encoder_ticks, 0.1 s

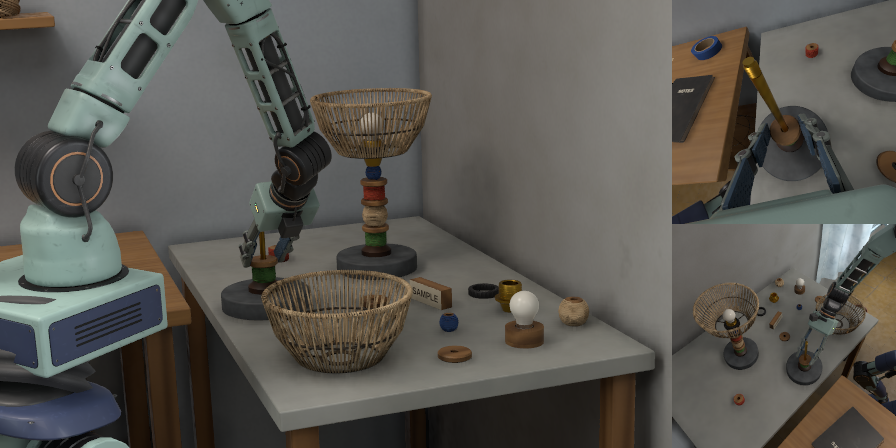R joints 22 33 1 126 78 45 -150, 484 35 841, 35 61 -70, 86 -50 -1, 50. Torso joints 295. Base. Camera -962 -1171 1350, 79 57 -24, 58 -81 -4
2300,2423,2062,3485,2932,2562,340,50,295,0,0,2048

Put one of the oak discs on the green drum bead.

2300,2423,2062,3484,2926,2565,341,64,295,0,0,2048
